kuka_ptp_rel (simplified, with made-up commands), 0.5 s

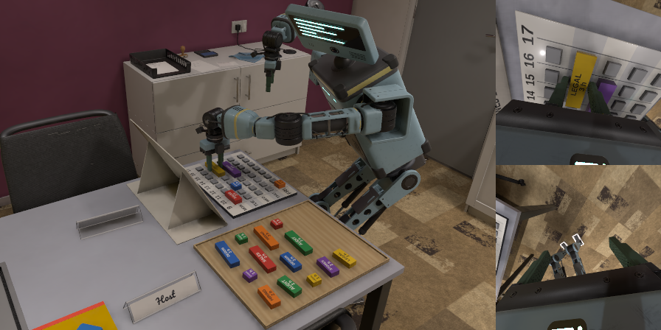R joints 33 125 10 136 123 -72 64, 334 -332 229, 0 1 -100, -35 -94 -1, 110. L joints 116 4 -94 51 88 -84 -19, 636 47 34, -1 1 -100, -91 -41 0, 38. Torso joints 337. Base. Camera 838 1611 945, -18 -85 -50, -98 19 4

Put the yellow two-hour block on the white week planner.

R: PTP_REL {A1 0.00, A2 0.05, A3 0.07, A4 0.06, A5 0.04, A6 0.02, A7 0.07}
L: PTP_REL {A1 1.57, A2 1.54, A3 1.01, A4 2.71, A5 0.35, A6 -1.82, A7 1.04}
L: GRIP(37.0)
